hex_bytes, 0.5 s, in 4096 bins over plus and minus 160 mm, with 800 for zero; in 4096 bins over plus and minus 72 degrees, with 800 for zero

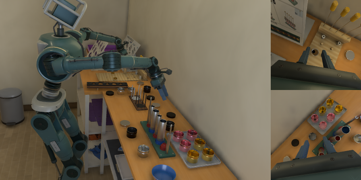R 226 599 1262, 48 86 -16, -31 0 -95, 48. L -21 686 2139, 42 87 26, 51 1 -86, 40. Base. Camera 830, 4 41 91, 100 -9 0

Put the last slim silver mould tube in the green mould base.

80080080080080080090C7667FD90F7FC7FB7FDA34800800800
